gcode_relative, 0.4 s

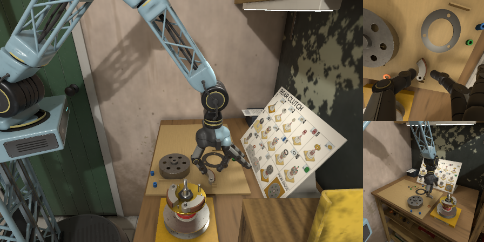R 646 -287 56, 1 0 -100, 98 -22 1, 33, tips 0 -30 176, 30 125 157, 0 27 178, -30 123 159. Camera 329 -831 570, 31 83 -46, 93 -37 -4

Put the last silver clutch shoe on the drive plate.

G91 G1 X-1.4 Y-0.6 Z-19.0 A0.0 B0.0 C0.0 S34.0
